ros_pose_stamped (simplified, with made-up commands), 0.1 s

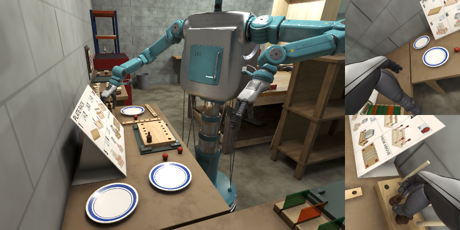R 463 -414 89, -1 0 -100, 100 6 -1, 35, tips 15 22 124, 24 72 125, 7 72 126. L 401 370 243, 0 0 -100, -100 0 0, 96, tips 15 12 123, 21 -106 124, 4 -106 125. Base. Camera 1000 613 516, -67 -63 -39, -69 72 1
right_pose: {position: {x: 0.4633, y: -0.4138, z: 0.0888}, orientation: {x: -0.684, y: -0.729, z: 0.004, w: 0.000}}
right_gripper: {position: 0.0348}
right_thumb: {thumb_x: 0.0154, thumb_y: 0.0219, thumb_z: 0.1245}
right_index: {index_x: 0.0241, index_y: 0.0719, index_z: 0.1252}
right_middle: {middle_x: 0.0065, middle_y: 0.0716, middle_z: 0.1256}
left_pose: {position: {x: 0.4010, y: 0.3695, z: 0.2427}, orientation: {x: 0.707, y: -0.707, z: 0.000, w: 0.000}}
left_gripper: {position: 0.0960}
left_thumb: {thumb_x: 0.0152, thumb_y: 0.0120, thumb_z: 0.1231}
left_index: {index_x: 0.0212, index_y: -0.1057, index_z: 0.1242}
left_middle: {middle_x: 0.0041, middle_y: -0.1062, middle_z: 0.1253}
base: {forward: 0.0000, left: 0.0000, turn_left: 0.000}

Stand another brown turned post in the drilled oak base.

right_pose: {position: {x: 0.4634, y: -0.4138, z: 0.0698}, orientation: {x: -0.684, y: -0.729, z: 0.004, w: -0.001}}
right_gripper: {position: 0.0350}
right_thumb: {thumb_x: 0.0155, thumb_y: 0.0216, thumb_z: 0.1245}
right_index: {index_x: 0.0240, index_y: 0.0719, index_z: 0.1252}
right_middle: {middle_x: 0.0065, middle_y: 0.0716, middle_z: 0.1255}
left_pose: {position: {x: 0.4011, y: 0.3694, z: 0.2428}, orientation: {x: 0.707, y: -0.707, z: 0.000, w: 0.000}}
base: {forward: -0.0002, left: 0.0001, turn_left: 0.000}
